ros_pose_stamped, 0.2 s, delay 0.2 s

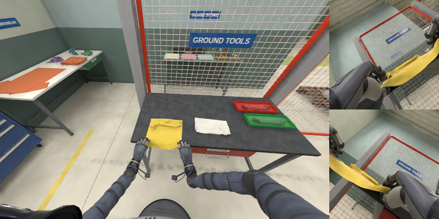R 505 -63 853, 83 24 -50, 48 14 87, 2, tips 18 46 118, 21 60 123, 4 65 123, -13 67 122, -27 69 109. L 502 158 853, 84 -20 -50, -48 12 -87, 19, tips 15 -33 123, 21 -65 124, 4 -68 124, -12 -65 122, -28 -67 109. Base. Head 5 45. Camera 130 7 1578, 70 6 -71, 9 -100 0
right_pose: {position: {x: 0.5049, y: -0.0634, z: 0.8527}, orientation: {x: 0.520, y: 0.693, z: 0.399, w: 0.300}}
right_gripper: {position: 0.0021}
right_thumb: {thumb_x: 0.0178, thumb_y: 0.0457, thumb_z: 0.1179}
right_index: {index_x: 0.0209, index_y: 0.0602, index_z: 0.1226}
right_middle: {middle_x: 0.0044, middle_y: 0.0654, middle_z: 0.1230}
right_ring: {ring_x: -0.0128, ring_y: 0.0670, ring_z: 0.1217}
right_little: {little_x: -0.0274, little_y: 0.0692, little_z: 0.1095}
left_pose: {position: {x: 0.5022, y: 0.1576, z: 0.8531}, orientation: {x: -0.534, y: 0.681, z: -0.393, w: 0.310}}
left_gripper: {position: 0.0187}
left_thumb: {thumb_x: 0.0155, thumb_y: -0.0326, thumb_z: 0.1226}
left_index: {index_x: 0.0211, index_y: -0.0649, index_z: 0.1244}
left_middle: {middle_x: 0.0043, middle_y: -0.0677, middle_z: 0.1245}
left_ring: {ring_x: -0.0122, ring_y: -0.0654, ring_z: 0.1218}
left_little: {little_x: -0.0276, little_y: -0.0675, little_z: 0.1092}
base: {forward: 0.0000, left: 0.0000, turn_left: 0.000}
head: {pan: 0.086, tilt: 0.786}

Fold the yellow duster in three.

right_pose: {position: {x: 0.5061, y: -0.0633, z: 0.8542}, orientation: {x: 0.517, y: 0.689, z: 0.406, w: 0.306}}
right_gripper: {position: 0.0044}
right_thumb: {thumb_x: 0.0160, thumb_y: 0.0398, thumb_z: 0.1214}
right_index: {index_x: 0.0210, index_y: 0.0594, index_z: 0.1236}
right_middle: {middle_x: 0.0044, middle_y: 0.0630, middle_z: 0.1240}
right_ring: {ring_x: -0.0127, ring_y: 0.0606, ring_z: 0.1217}
right_little: {little_x: -0.0274, little_y: 0.0630, little_z: 0.1095}
left_pose: {position: {x: 0.5026, y: 0.1566, z: 0.8546}, orientation: {x: -0.533, y: 0.678, z: -0.399, w: 0.312}}
left_gripper: {position: 0.0257}
left_thumb: {thumb_x: 0.0147, thumb_y: -0.0265, thumb_z: 0.1241}
left_index: {index_x: 0.0211, index_y: -0.0675, index_z: 0.1252}
left_middle: {middle_x: 0.0043, middle_y: -0.0673, middle_z: 0.1252}
left_ring: {ring_x: -0.0122, ring_y: -0.0681, ring_z: 0.1218}
left_little: {little_x: -0.0279, little_y: -0.0694, little_z: 0.1092}
base: {forward: 0.0001, left: 0.0000, turn_left: 0.000}
